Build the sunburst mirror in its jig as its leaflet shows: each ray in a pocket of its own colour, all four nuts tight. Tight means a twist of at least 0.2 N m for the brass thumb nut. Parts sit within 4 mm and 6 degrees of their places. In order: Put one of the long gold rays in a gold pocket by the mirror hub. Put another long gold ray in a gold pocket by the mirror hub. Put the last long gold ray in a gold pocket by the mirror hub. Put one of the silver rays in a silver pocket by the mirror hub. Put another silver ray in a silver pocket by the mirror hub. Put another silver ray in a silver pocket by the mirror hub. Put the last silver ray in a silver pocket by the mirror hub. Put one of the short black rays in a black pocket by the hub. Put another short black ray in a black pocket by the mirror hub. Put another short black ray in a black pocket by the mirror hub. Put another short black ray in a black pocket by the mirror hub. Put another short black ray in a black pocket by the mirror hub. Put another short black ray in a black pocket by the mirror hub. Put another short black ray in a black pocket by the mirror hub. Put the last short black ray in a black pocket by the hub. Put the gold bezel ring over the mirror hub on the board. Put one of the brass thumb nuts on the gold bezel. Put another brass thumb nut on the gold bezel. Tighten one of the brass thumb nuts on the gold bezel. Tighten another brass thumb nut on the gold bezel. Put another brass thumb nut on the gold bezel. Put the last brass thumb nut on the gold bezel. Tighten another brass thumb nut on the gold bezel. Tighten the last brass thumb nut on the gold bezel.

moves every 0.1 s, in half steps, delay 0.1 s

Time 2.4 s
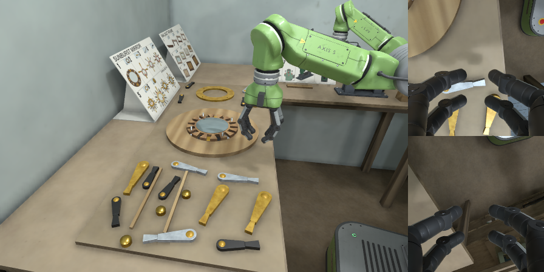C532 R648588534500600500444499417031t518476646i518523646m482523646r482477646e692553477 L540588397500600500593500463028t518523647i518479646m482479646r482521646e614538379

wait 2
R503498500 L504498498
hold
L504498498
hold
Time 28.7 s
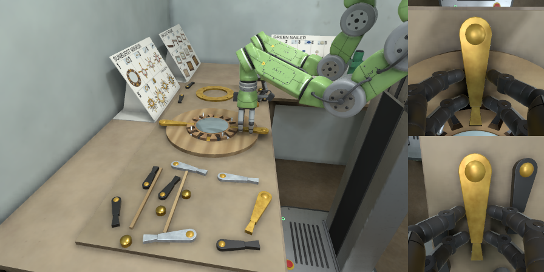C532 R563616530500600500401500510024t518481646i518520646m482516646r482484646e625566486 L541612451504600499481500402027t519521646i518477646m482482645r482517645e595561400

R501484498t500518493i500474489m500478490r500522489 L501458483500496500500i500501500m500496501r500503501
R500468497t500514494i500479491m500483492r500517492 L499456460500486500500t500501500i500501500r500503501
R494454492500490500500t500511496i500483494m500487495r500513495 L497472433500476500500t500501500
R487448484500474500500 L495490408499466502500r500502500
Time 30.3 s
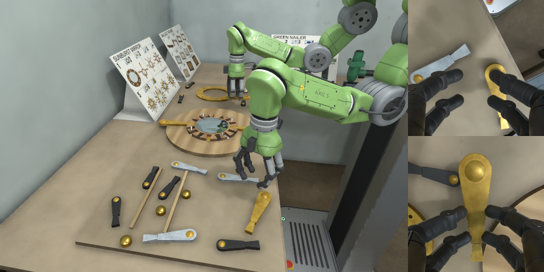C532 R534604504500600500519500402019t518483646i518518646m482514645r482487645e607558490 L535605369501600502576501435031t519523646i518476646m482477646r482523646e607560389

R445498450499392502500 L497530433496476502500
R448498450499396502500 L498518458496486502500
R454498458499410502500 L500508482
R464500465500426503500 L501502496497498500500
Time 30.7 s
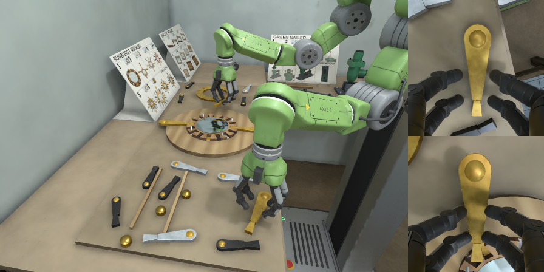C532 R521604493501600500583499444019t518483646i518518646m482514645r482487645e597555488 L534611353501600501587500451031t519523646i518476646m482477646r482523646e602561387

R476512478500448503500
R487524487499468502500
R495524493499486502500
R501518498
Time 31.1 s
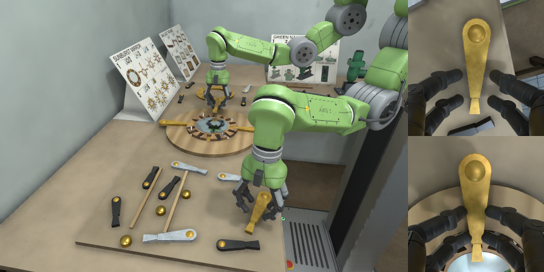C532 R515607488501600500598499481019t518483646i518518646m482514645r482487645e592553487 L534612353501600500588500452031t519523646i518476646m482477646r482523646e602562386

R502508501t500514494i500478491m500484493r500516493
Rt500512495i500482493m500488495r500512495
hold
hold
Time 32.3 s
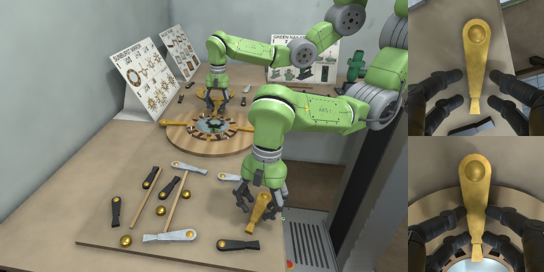C532 R515609488500600500599500483020t518482646i518518646m482514645r482486645e592554487 L534612353501600500588500452031t519523646i518476646m482477646r482523646e602562386

R503504503 L502516501
R502508501 L502518501
R500510500 L502514501
R503512500 L502508501
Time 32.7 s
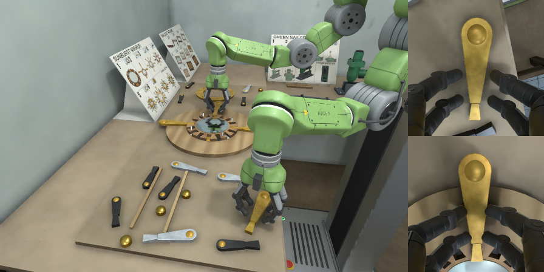C532 R515610488500600500599500483020t518482646i518518646m482514645r482486645e592554487 L534615353501600500588499452031t519523646i518476646m482477646r482523646e602562387

R503510500
R503506500
R502502501
hold
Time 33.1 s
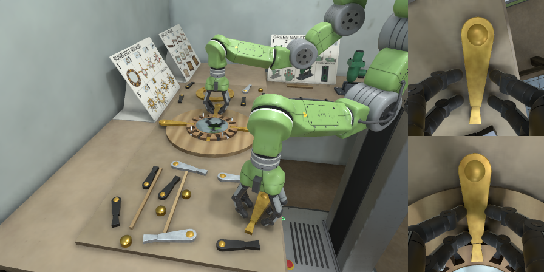C532 R515613488500600500599500483020t518482646i518518646m482515645r482486645e592555487 L534616353501600500588500452031t519523646i518476646m482477646r482523646e603562387

hold
R502500501500498500500t500509497i500486495m500491497r500509497 L503500500500498500500t500498500i500502500m500502500r500498500
Rt500503499i500495499m500497499r500503499 Lt500495500i500504500m500504500r500496500
R502500501500498500500t500499500i500501500m500501500r500499500 Li500504500
Rt500499500i500501500m500501500 L502500501500498500500t500495500i500504500m500504500r500496500
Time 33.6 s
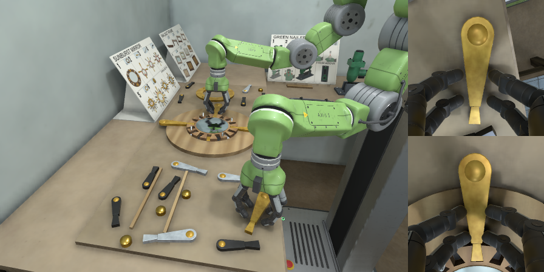C532 R515613488500600500599500484021t518482646i518519646m482515645r482486645e592554487 L534616353500600500588500453027t519521646i518478646m482478646r482522646e603562387

Rt500499500i500502500m500502500r500499500 Lt500498500i500504500m500504500r500496500
R503498500t500498500i500502500m500502500r500498500 L502500501500500500500t500501500i500499500m500504500r500496500
R503484500t500497500i500503500m500502500r500497500 Lt500496499i500504499m500503499r500497499
R503468503500504500500 L503496500t500489496i500514495m500512495r500488495
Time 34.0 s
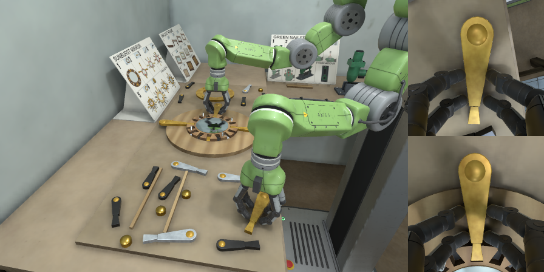C532 R515613488500600500599500484025t518480646i518521646m482517645r482484646e592554487 L534616353500600500588500453023t519519647i518480647m482483646r482517646e603562387

R509456515500514500500t500499500i500501500m500503500r500496500 L503484500t500482493i500524491m500521491r500480491
R517456530500528500500t500499500m500504500r500496500 L500468503499504502500t500481492i500526489m500522490r500479490
R531470551500550500500m500504501r500496501 L496454512499514502500
R542488572500568500500 L493448525500526500500i500525489m500520491
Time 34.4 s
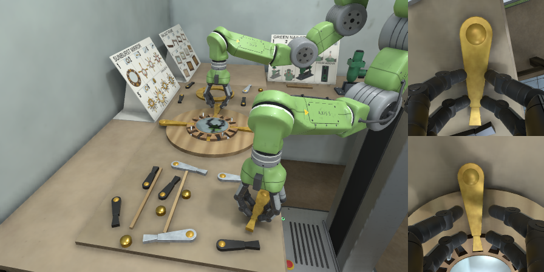C532 R517605491500600500597500474029t518478646i518523646m482520645r482480646e593553488 L534613353500600500588500452019t519517646i518481646m482486645r482513645e603562387

R552500591498586499500m500502501 L484456541501546498500
R559500602498598499500i500501500r500499500 L477468556503564500500e487500500
R562500607501604498500e520510514 L470484571502580501500e486508501
R561500609501604498500e528508520 L466494580500592500500e492504501
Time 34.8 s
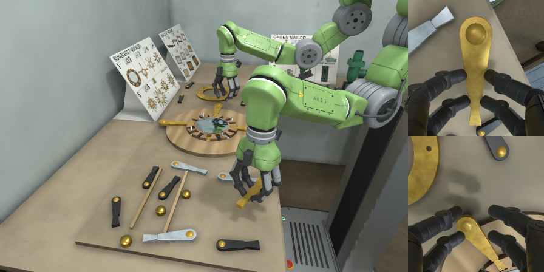C532 R527604508499600499566500425030t518477646i518523646m482523647r482477647e601556492 L531604361500600500569500427019t519517646i518481646m482486645r482513645e601560387

R561500609501604498500 L463498586500598500500
R564502609501604498500 L465498587501598498500
R562500607501604498500 L466500586503596500500
R561500609501606498500 L465500585502596501500
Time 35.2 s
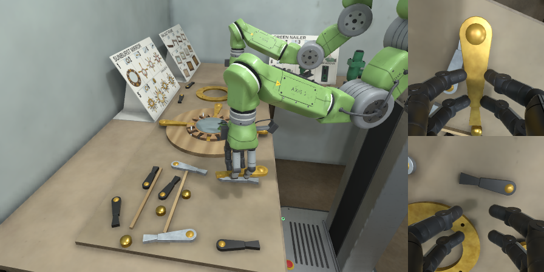C532 R539604531499600499496499400030t518477646i518524646m482523647r482477646e606558496 L523604379500600499507499400019t519517646i518481646m482486645r482513645e597561388

R561498609501606498500 L465498585502596501500
R561498606501604498500 L465498585502598501500
R554498593501604498500 L465498585503598500500
R545500575501604498500 L465498585503598500500
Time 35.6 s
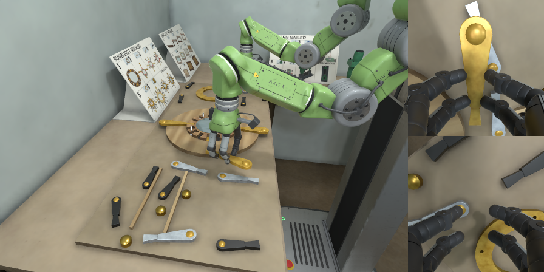C532 R552604553499600499427499431030t518477646i518524646m482523647r482477646e607559502 L516604397500600499440500420019t519517646i518481646m482486645r482513645e590561391

R531506551501604498500 L466498586502598501500
R519512531501600498500 L467498582502594501500
R510524513501588498500 L470498571502582501500
R505532504501574498500 L476500558502568501500
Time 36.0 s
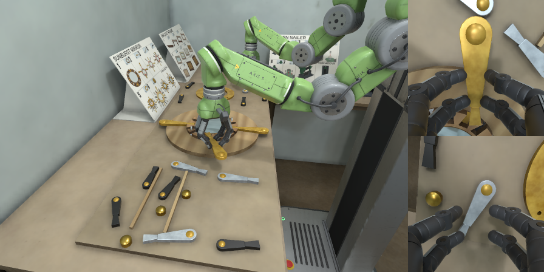C532 R559605565500600499400500499030t518477646i518524646m482523647r482477646e607560508 L508604415501600499402501478019t519517646i518481646m482486645r482513645e580560396

R503528497501552498500 L484512539502548501500
R500516497502532501500 L492524522502530501500i500526488r500481491
R501508496502514501500 L498526509
L500518500502504501500
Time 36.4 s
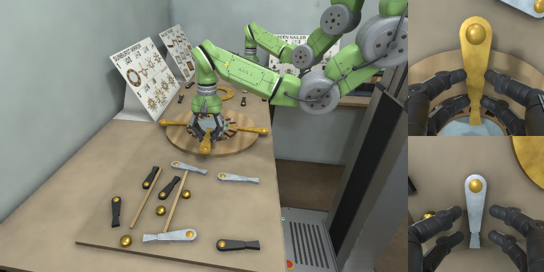C532 R559611566500600499408501538030t518477646i518524646m482523647r482477646e607561507 L504607425501600499401501515019t519517646i518481646m482486645r482513645e576559400

hold
hold
hold
hold
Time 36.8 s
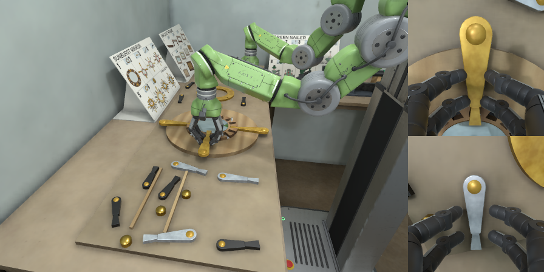C532 R559612566500600500408500540030t518477646i518524646m482523647r482477646e608562507 L504609425500600500402500517019t519517646i518481646m482486645r482513645e576559400

hold
hold
R503498497 L503500497
R501498496
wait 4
L501502498500502500500
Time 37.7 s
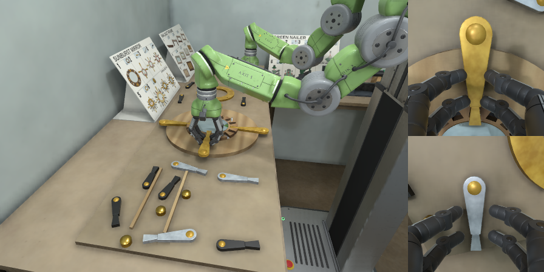C532 R559612566500600500408500540030t518477646i518524646m482523647r482477646e608562507 L504609425500600500401500517019t519517646i518481646m482486645r482513645e576559400

L501504498
L501508498
L503510500
L504512498t500482491m500519492r500481492
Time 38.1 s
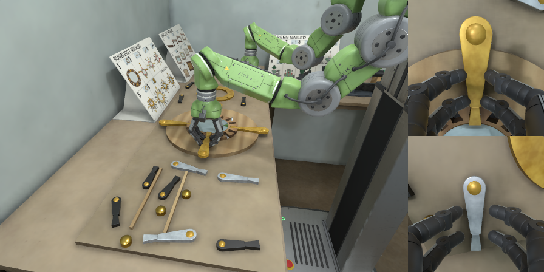C532 R559612566500600500408500540030t518477646i518524646m482523647r482477646e608562507 L504611425500600500402500518019t519517646i518481646m482486645r482513645e576560400

L503510497
L503508497
hold
L501500498
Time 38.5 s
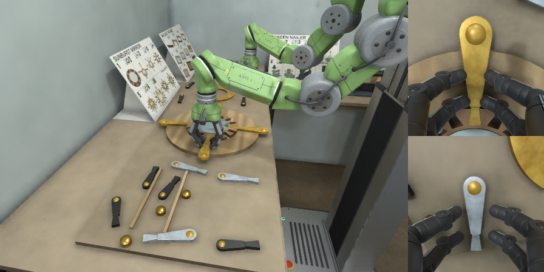C532 R559612566500600500408500540030t518477646i518524646m482523647r482477646e608562507 L504613425500600500402500518019t519516646i518481646m482486645r482513645e576560400

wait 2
Lt500486494i500520491m500515494r500486494
Lt500495498i500507497m500505498r500495498
L501498498500498500500t500501500i500499500m500499500r500501500
Lt500501500i500499500m500499500r500501500
Lt500502500i500499500m500499500r500502500
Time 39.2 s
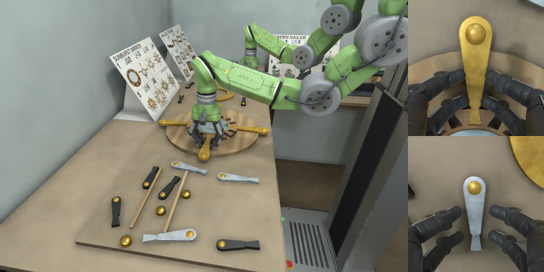C532 R559612566500600500408500540030t518477646i518524646m482523647r482477646e608562507 L504613425500600500402500517023t519518646i518479646m482484646r482515645e576560400

L503496497t500502500i500498500m500498500r500502500
L503484497502502501500t500503500i500497500m500497500r500503500
L501470496502500501500t500502500i500498500m500496500r500504500
L498458490500488500500t500502500i500500501m500496500r500505501
L492456481500474500500m500497501r500504501
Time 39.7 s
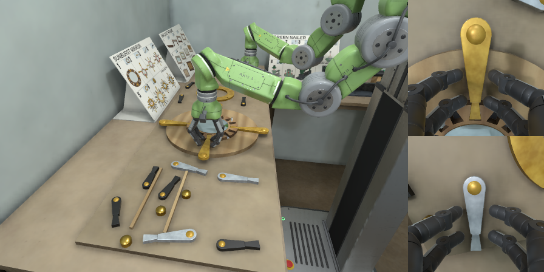C532 R559612566500600500408500540030t518477646i518524646m482523647r482477646e608562507 L504610425500600500402500518029t519521646i518477646m482481646r482518645e576560400

L485470467500454500500m500498501r500503501
L480488455500436497500m500498501r500502501
L474498443500418497500t500501500i500500499
L471500435500408500500r500501500
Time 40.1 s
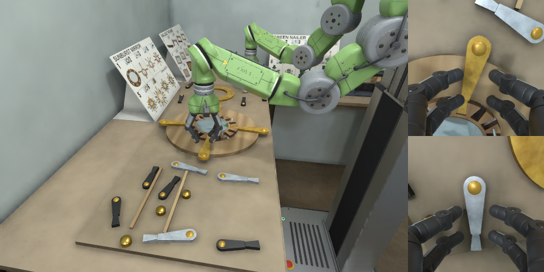C532 R559612566500600500408500540030t518477646i518524646m482523647r482477646e608562507 L501604419500600500401500486029t519522646i518477647m482477647r482522646e574557398

L469508431499402502500i500499500
L470514432499404502500
L474524440500414500500
L479530452500430500500
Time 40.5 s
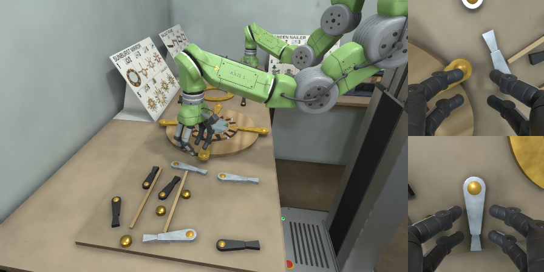C532 R559612566500600500408500540030t518477646i518524646m482523647r482477646e608562507 L494605405500600500432501427031t519523646i518477647m482477647r482523646e570555394

L487528466499452502500
L492520481499472502500
R503498500 L499510492499488502500
hold
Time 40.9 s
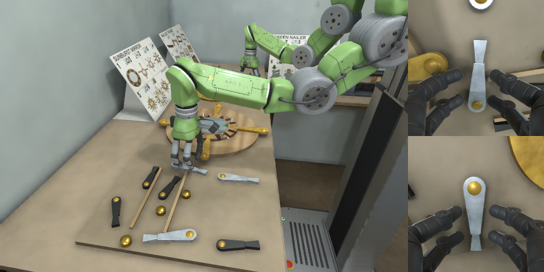C532 R559612566500600500408500540030t518477646i518524646m482523647r482477646e608562507 L491611398501600500465501406031t519523646i518476647m482477647r482523646e567555392

hold
L501498498500500500500
hold
hold
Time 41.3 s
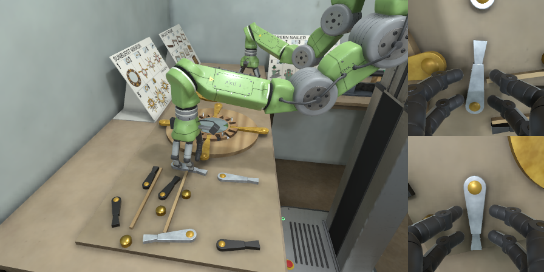C532 R559612566500600500408500540030t518477646i518524646m482523647r482477646e608562507 L490611397500600500466500406031t519523646i518476647m482477647r482523646e567555392

L503506500
L503512500
L501518498
L501518498
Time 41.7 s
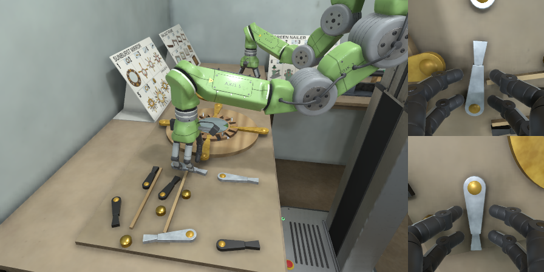C532 R559612566500600500408500540030t518477646i518524646m482523647r482477646e608562507 L491613397500600500466500406031t519523646i518476647m482477647r482523646e567555392

L500514500
L500508500
hold
hold
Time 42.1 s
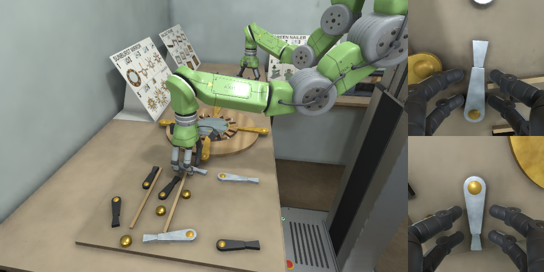C532 R559612566500600500408500540030t518477646i518524646m482523647r482477646e608562507 L490616397500600500466500406031t519523646i518476647m482477647r482523646e567555392

hold
hold
Lt500498500i500503500m500503500r500498500
Lt500496500i500505500m500505500r500495500
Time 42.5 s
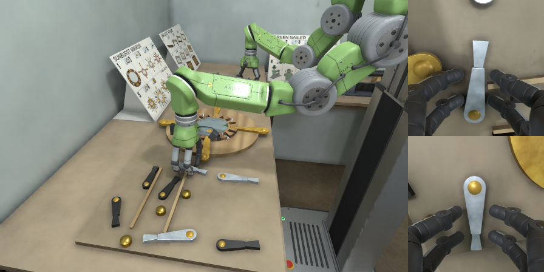C532 R559612566500600500408500540030t518477646i518524646m482523647r482477646e608562507 L490616397500600500466500406031t519523646i518477647m482477647r482523646e567555392

L503500500500498500500i500505500m500505500
Lt500496500i500505500m500505500r500495500
Lt500496501i500505500m500501500r500501500
Lt500496501i500503500r500501500
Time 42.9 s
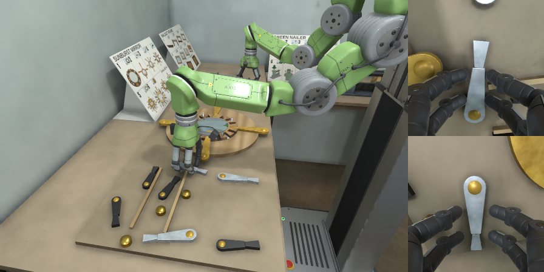C532 R559612566500600500408500540030t518477646i518524646m482523647r482477646e608562507 L490616398500600500467500406020t519518646i518483647m482481647r482519647e567555392

Lt500497498i500506497m500508497r500492497
L503498497t500491495i500515493m500518493r500481493
L501484498500502500500t500489494i500519491m500522491r500478491
L500468500500500500500t500486493i500522489m500526488r500474488
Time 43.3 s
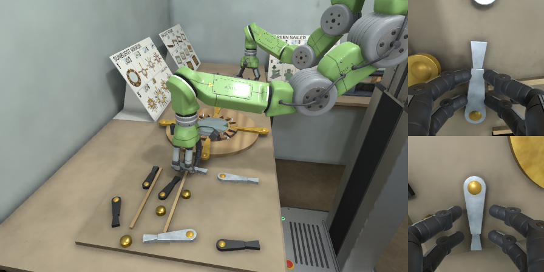C532 R559612566500600500408500540030t518477646i518524646m482523647r482477646e608562507 L491616397500600500467500406012t519515645i518487645m482482646r482518646e567555392

L497454516500490500500t500489496i500517493m500522491r500478491
L495448535500478500500t500492497i500513495m500518493r500482493
L491454562500458500500t500491496i500514494m500519492r500480492
L487468585500440500500t500489496i500517493m500522491r500478491
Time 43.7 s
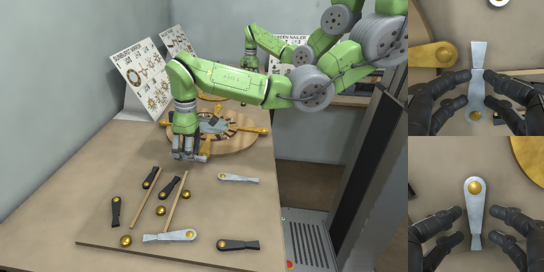C532 R559612566500600500408500540030t518477646i518524646m482523647r482477646e608562507 L489607402500600500477500403012t519515645i518487645m482483646r482518646e566553393

L481484609500424500500t500487494i500520491m500524489r500475489e466476545
L478492622500416500500t500486494i500521490m500525488r500474488e460472552
L482498611503422500500
L486500590502436501500
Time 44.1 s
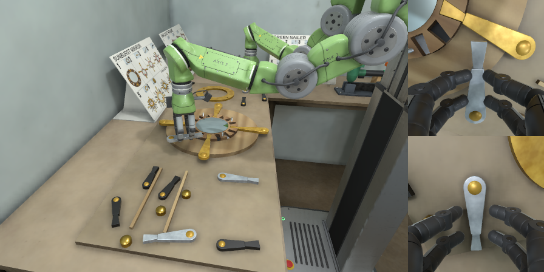C532 R559612566500600500408500540030t518477646i518524646m482523647r482477646e608562507 L485604426500600499531499405011t519515645i518487645m482483646r482518646e560548402

L492512561502456501500
L497522536502474501500
L499524514502488501500
L500518503502496501500
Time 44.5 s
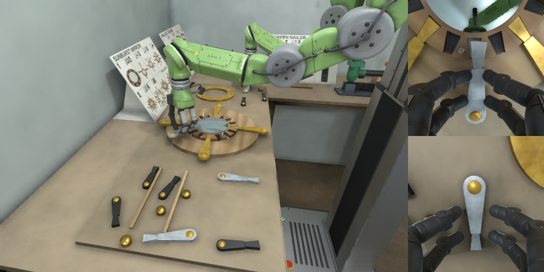C532 R559612566500600500408500540030t518477646i518524646m482523647r482477646e608562507 L484607438501600499557499418011t519515645i518487645m482483646r482518646e556544409

L501508498t500490496i500516493m500522491r500477491
Lt500492497i500513495m500518493r500481493
hold
hold
R503504497 L501500498500498500500i500513495
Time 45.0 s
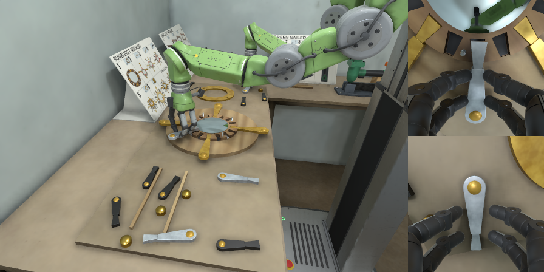C532 R559612566500600500408500540030t518477646i518524646m482523647r482477646e608562507 L484609438500600500558500418012t519515645i518487645m482483646r482518646e556544409

R503510497 L501502498500496500500
R503516497500502500500 L501506498
R500518497 L501510498
R501512498 L503512497
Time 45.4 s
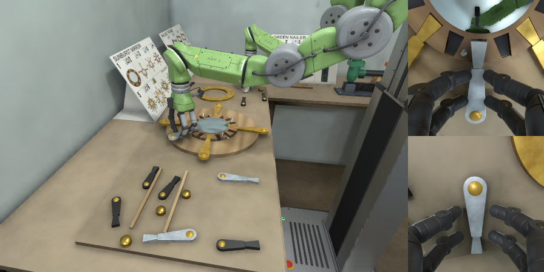C532 R560614566500600500409500540030t518477646i518524646m482523647r482477646e608563507 L483610438500600500559500419012t519515645i518487645m482483646r482518646e555544410

R501506498 L503512497
L501510498
L501506498
hold
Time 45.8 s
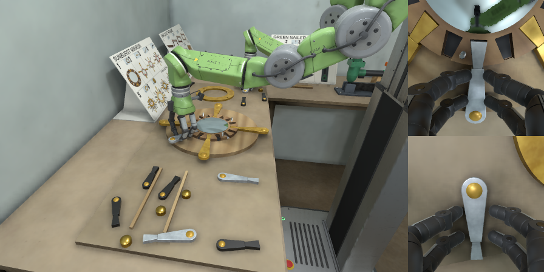C532 R559616566500600500409500541030t518477646i518524646m482523647r482477646e608563506 L483613438500600500559500419012t519515645i518487645m482483646r482518646e555544410

hold
Rt500504500i500496500m500495500r500505500 Lt500496499i500506498m500509497r500490497
R503498497500498500500 L504500498500498500500t500501500i500501500m500501500r500499500
Rt500504500i500496500m500495500 Li500499500m500499500r500501500
Rt500504500i500496500m500495500r500505500 Lt500501500i500498500m500499500r500502500
